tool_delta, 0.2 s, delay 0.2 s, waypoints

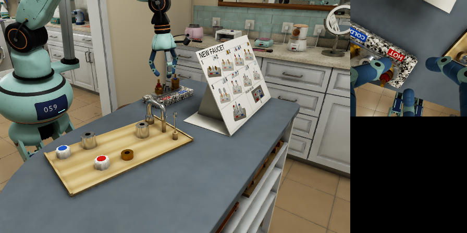R -34 301 986, 8 100 -6, -68 1 -74, 53, tips 0 -35 147, 30 17 147, -30 17 147. Camera 1292, 0 45 89, 100 0 0

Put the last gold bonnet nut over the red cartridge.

R547588500497511495499t500500500i500500500m499501500
